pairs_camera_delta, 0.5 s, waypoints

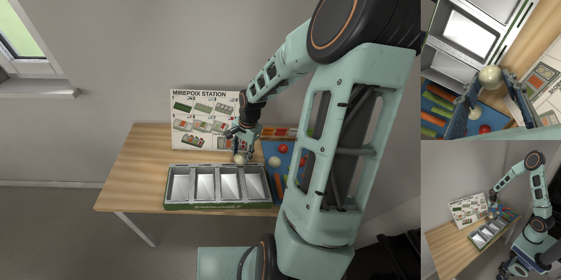R 131 63 750, 1 67 74, -72 -51 47, 51. Base. Camera 1579, 0 -67 -74

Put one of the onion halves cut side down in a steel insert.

position x=-182 y=+39 z=-36 rotation rx=-0.2 ry=-0.7 rz=+0.0 grip=-5
